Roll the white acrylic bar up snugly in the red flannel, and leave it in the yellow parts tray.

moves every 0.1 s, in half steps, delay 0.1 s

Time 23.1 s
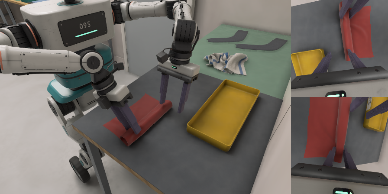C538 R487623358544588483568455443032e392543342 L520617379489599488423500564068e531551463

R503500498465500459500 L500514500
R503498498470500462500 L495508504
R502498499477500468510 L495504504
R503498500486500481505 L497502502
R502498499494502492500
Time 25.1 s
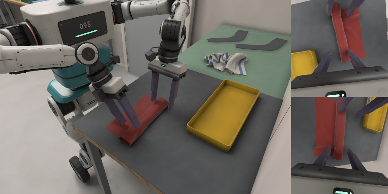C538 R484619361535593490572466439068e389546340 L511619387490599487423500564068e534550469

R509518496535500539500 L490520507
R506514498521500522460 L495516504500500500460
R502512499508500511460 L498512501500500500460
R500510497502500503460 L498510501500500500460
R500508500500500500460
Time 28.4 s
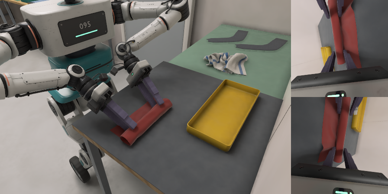C538 R485623360572557460544418463034e385561338 L509623389551557436456582537035e534554467

R481490514511500515535 L483490517512500513533
R489486508524500530500 L490484510525498528500e519484543
R494480505531500539500 L493482507533498538500e523504552
R502480499534500544500e507464507 L502488499537500545500e519512543
R513482491538500546500e527500503 L513496488541500550500
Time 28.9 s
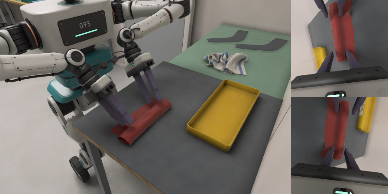C538 R481619363556578472561439449052e384550339 L505619392537579450439561551062e536553473

R519486486541500547500e552504507 L520502480541500554500
R524490482540500545500 L518510484540500552500
R526494481536500543500 L510520490537502547500
R526498481529500533500 L505520494525502531500
R523500484519500523500 L503520498512500516460
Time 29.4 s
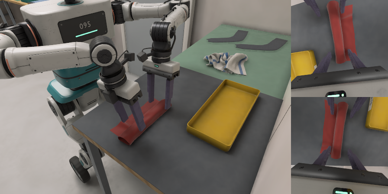C538 R487616358518598505576490436069e399550342 L509622388494599484424506564068e536556472

R515500487508500511500 L500514500505500506460
R510500490 L503510500501500502460
L500504500499500498460
R502500496 L500502500499498498490
R500500497500500500500 L502502499500498500490
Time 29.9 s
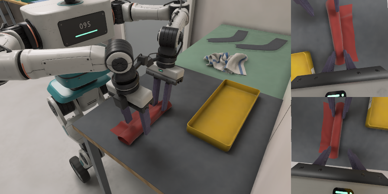C538 R490616356510599512577500436069e408551345 L509624388489599488424500565032e535559469

L502502499500500500490
L502502499502500499490
hold
L500502500499500498500
hold
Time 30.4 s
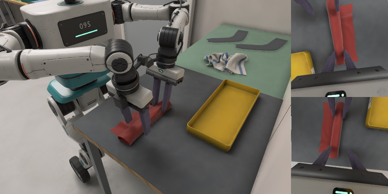C538 R490616356510599512577500436069e409551345 L510624388489599489424499565032e535559469

hold
hold
R513500491 L506500498487500482500
R525500480 L509498496470500462500
R530506476 L511498495458498449500
